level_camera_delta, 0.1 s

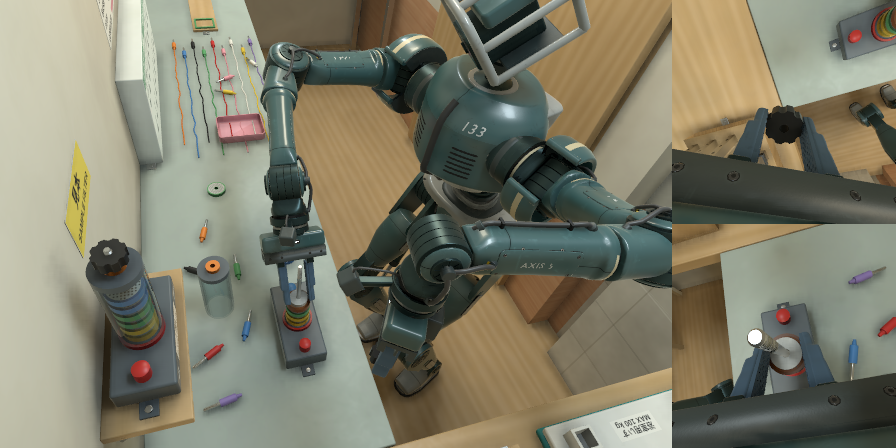R -4 733 474, 17 80 -58, -96 0 -27, 34. L 121 599 296, -14 98 -14, 27 17 95, 35. Base. Camera 856, 7 74 66, 100 -9 0

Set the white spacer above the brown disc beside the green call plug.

R500500500500500500493 L500500500500500500465
